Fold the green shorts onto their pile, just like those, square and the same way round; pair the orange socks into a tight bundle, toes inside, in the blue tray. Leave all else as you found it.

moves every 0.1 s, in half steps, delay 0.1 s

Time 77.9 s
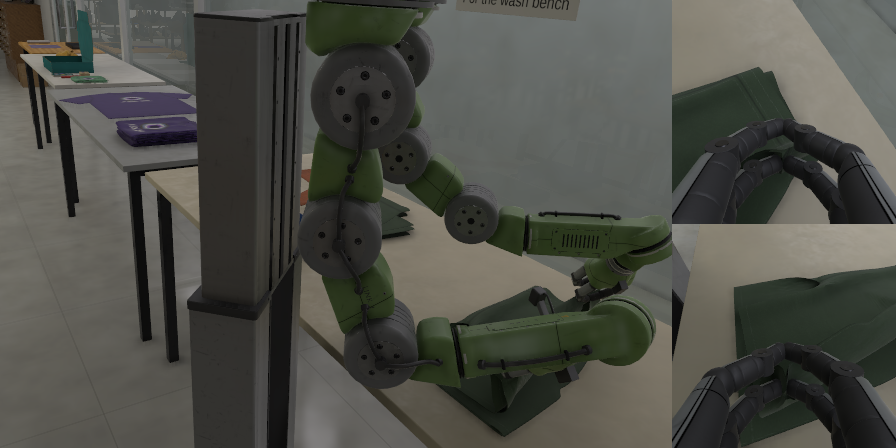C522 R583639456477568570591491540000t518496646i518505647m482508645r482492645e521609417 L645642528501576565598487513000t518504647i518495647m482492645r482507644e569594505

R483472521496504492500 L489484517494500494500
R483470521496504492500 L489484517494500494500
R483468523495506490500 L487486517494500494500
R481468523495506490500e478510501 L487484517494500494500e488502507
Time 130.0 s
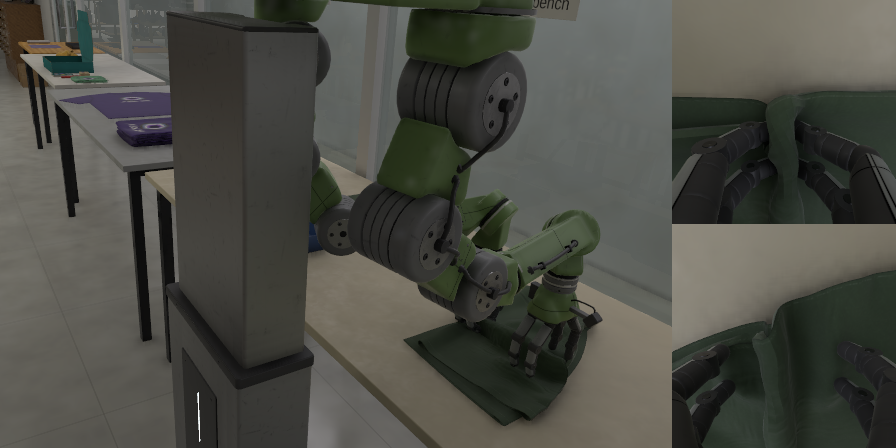C522 R608656482500600500416500445095t518444647i518555647m482555647r482445647e550591431 L585661518500600500584500555002t519510644i518492643m482491644r482509644e509604508

R500500500t500508500i500496500m500495500r500504500
R501500499t500513500i500490500m500490500r500510500
R504502498i500488500m500488500r500512500
R504502498i500488500m500488500r500512500
R503504497t500503500i500495500m500495500r500505500
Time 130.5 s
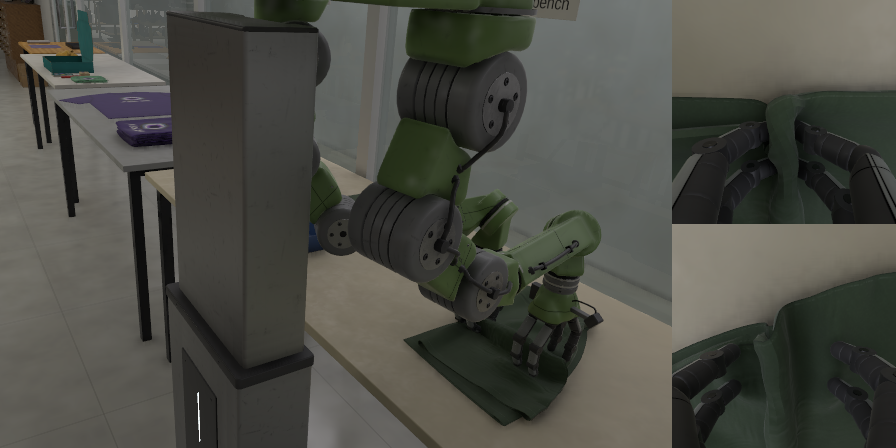C522 R609656482500600500416500445076t518456647i518547647m482547647r482453647e550591432 L585661518500600500584500555002t519510644i518492643m482491644r482509644e509604508

R501504496t500503500i500495500m500495500r500505500
R501504499t500505500i500496500m500496500r500504500
R501504499t500504499i500486498m500486498r500514498
R501504499t500501500i500498500m500498500r500502500
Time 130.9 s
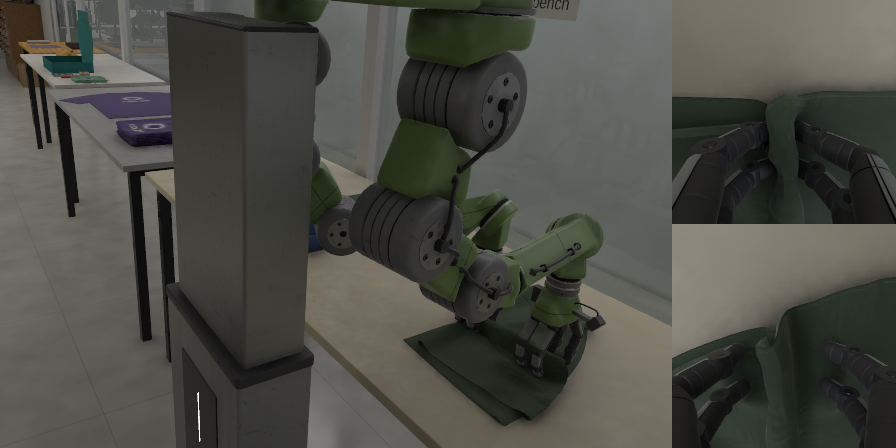C522 R610657481500600500416500445064t518460647i518540647m482540647r482460647e551592432 L585661518500600500584500555002t519510644i518492643m482491644r482509644e509604508

R500504497t500504500i500497500m500498500r500503500
R499506499t500508499i500493499m500493499r500507499
R499506499t500502500i500498500m500499500r500502500
R500508500t500502500i500497500m500497500r500503500
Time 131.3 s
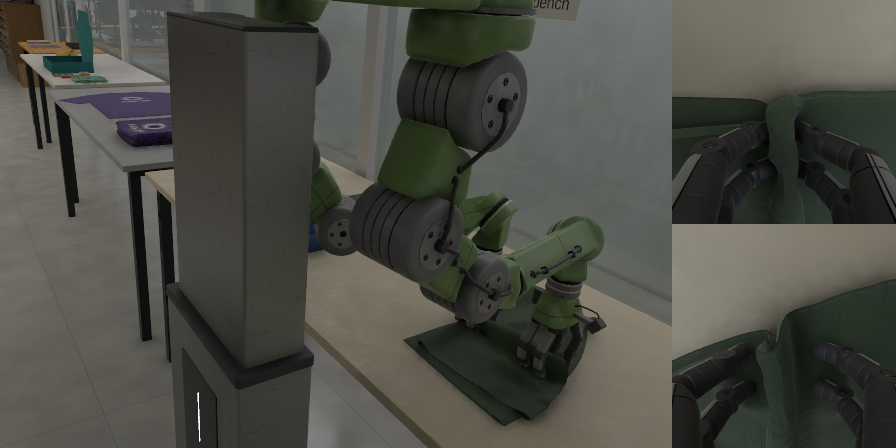C522 R610658481500600500416500445052t518465647i518533646m482533646r482467646e551592432 L585661518500600500584500555002t519510644i518492643m482491644r482509644e509604508

R500508500i500502501m500502501r500498501
R499510501
R499508501t500501500
R497506500
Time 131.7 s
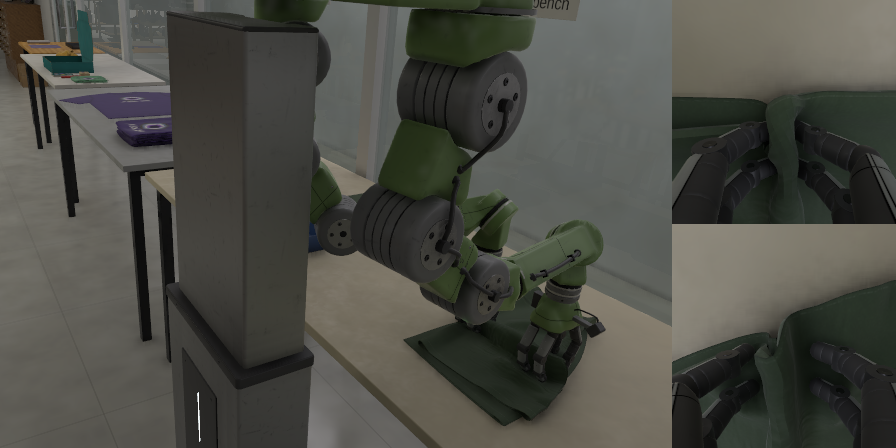C522 R610660481500600499416500445049t518467647i518531646m482532646r482469646e551592432 L585661518500600500584500555002t519510644i518492643m482491644r482509644e509604508

Ri500501500r500499500
hold
R499502499
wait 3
Rt500503500i500498500m500498500r500502500
Rt500505499i500493499m500493499r500507499
Rt500515496i500478494m500478494r500522494
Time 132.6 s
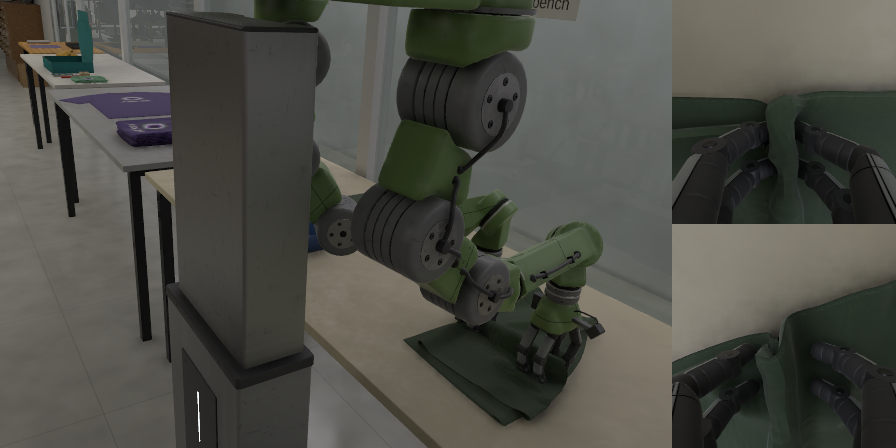C522 R610660481500600500416500445048t518468647i518532646m482532646r482469646e551593432 L585661518500600500584500555002t519510644i518492643m482491644r482509644e509604508

Rt500524492i500466487m500466487r500534487
Rt500522493i500470488m500470488r500530488
Rt500512497i500486496m500485496r500514496
Rt500505500i500494500m500491499r500510499
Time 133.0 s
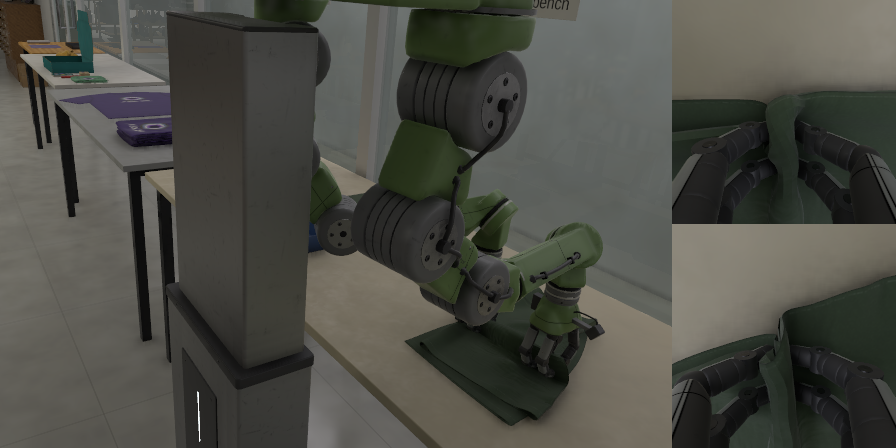C522 R610661481500600500416500445006t518487642i518508639m482511640r482489641e551593432 L585661518500600500584500555002t519510644i518492643m482491644r482509644e509604508

Rt500502501i500498501m500495500r500505500
Rt500495502i500507503m500505502r500496502
Rt500491503i500513504m500511503r500489503
Rt500491502i500514504m500512503r500488503
Rt500494502m500511503r500489503
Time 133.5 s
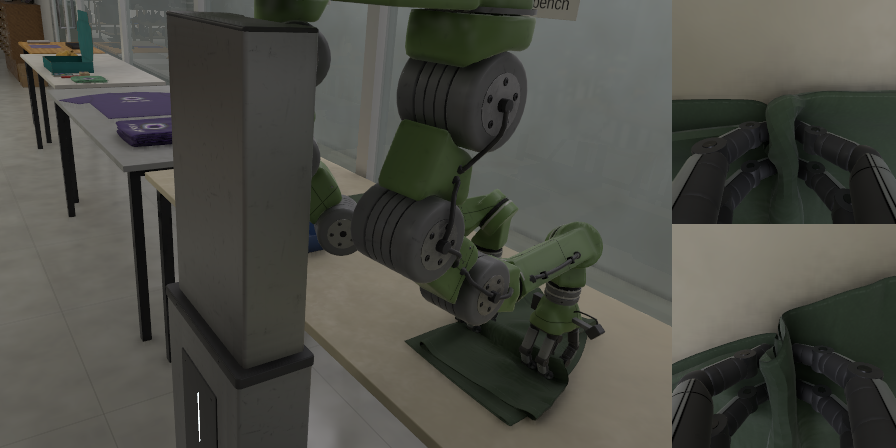C522 R610661481500600500416500445016t518482645i518514644m482515644r482485644e551593432 L585661518500600500584500555002t519510644i518492643m482491644r482509644e509604508

Rt500499501i500503502m500504502r500496502
Rt500507498i500491498m500491498r500509498
Rt500515494i500479492m500478492r500521492
Rt500520492i500471487m500471487r500529487
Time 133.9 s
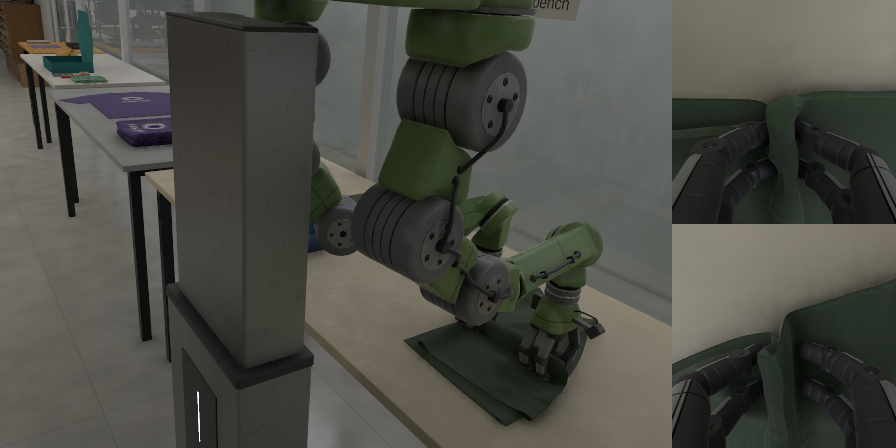C522 R610660481500600500416500445026t518479646i518520646m482521646r482480646e551593432 L585661518500600500584500555002t519510644i518492643m482491644r482509644e509604508

Rt500512496i500483493m500482493r500517493
Rt500508498i500488495m500487495r500514495
Ri500487495m500486495
Rt500511495i500483492m500482492r500518492
Rt500519490i500472484m500471484r500529484
Rt500523487i500468479m500467479r500533479
Rt500526485i500463475m500462474r500538474
Rt500527484i500463474m500461473r500538473
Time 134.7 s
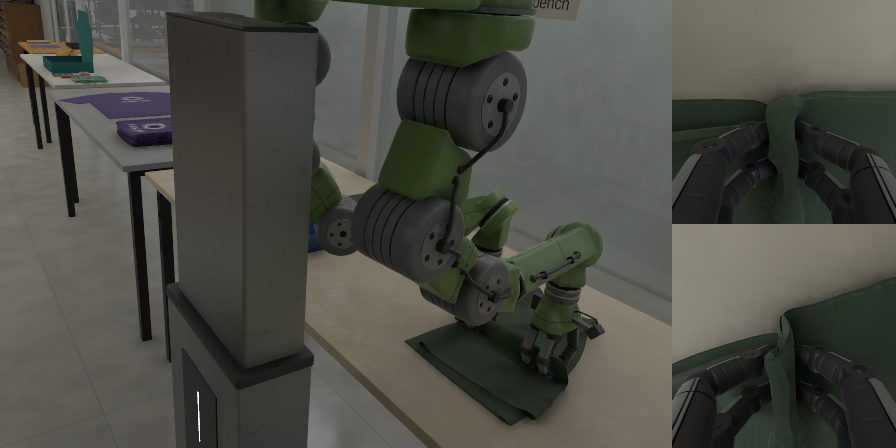C522 R610661481500600500416500445004t519489643i518509643m482511643r482490643e551593432 L585661518500600500584500555002t519510644i518492643m482491644r482509644e509604508

hold
Ri500462473m500461473r500539473
hold
hold
Rr500539472
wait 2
R499494499501500499500 L497498500
R499488499 L497490500501500499500
R499482499501500499500e497490497 L497484500
R499478499503500497500t500527484e497490497 L497480500503500497500
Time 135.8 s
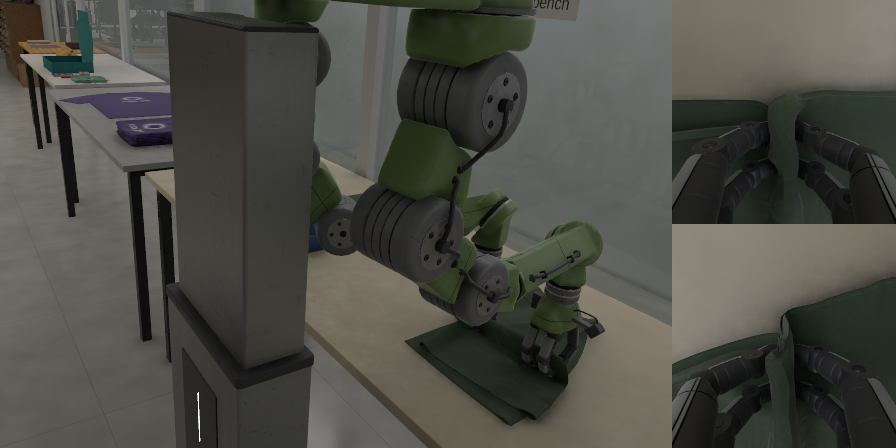C522 R610660481500600500416500445003t519490643i518509643m482511643r482490643e551593431 L585660518500600500584500555002t519510644i518492643m482491644r482509644e508604508

R499476499e496490496 L499476499e499502499
R497476497503500497500 L499476499503500497500
R499472499 L500472500
R500470500503500497500 L499470501501500499500
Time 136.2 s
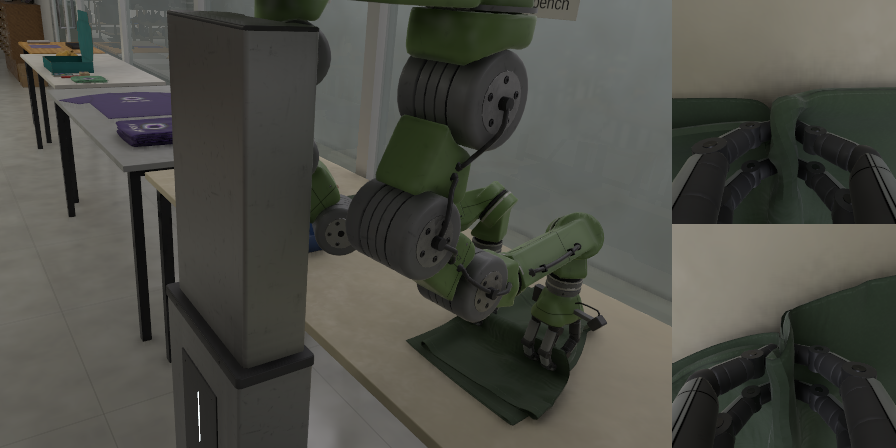C522 R610655481502600502416503445003t519490644i518509643m482511643r482490644e549591430 L585656518502600501584497555002t518510644i518492643m482491644r482509644e508604507

R499472499 L499470501503500497500
R497470497500500497500t500527483 L499470499
R499468499501500496500 L499470499503500497500
R499470499 L499470499
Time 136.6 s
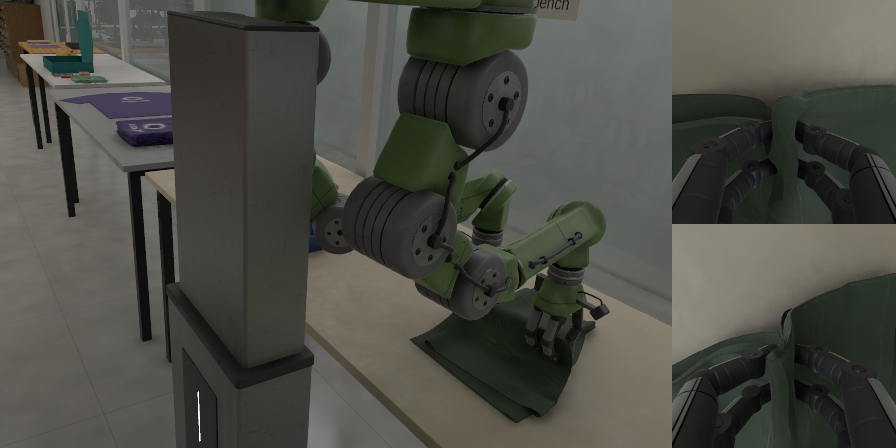C522 R610649481504600503416505445003t519490644i518509643m482511643r482490644e548589430 L585649518504600503584495555002t518510644i518492643m482491644r482509644e507603507

R499472499503500497500m500460473 L497472500503500497500
R499472499 L497472500
R499474499501500499500 L497472500501500499500
R499474499503500497500 L499472499500500497500
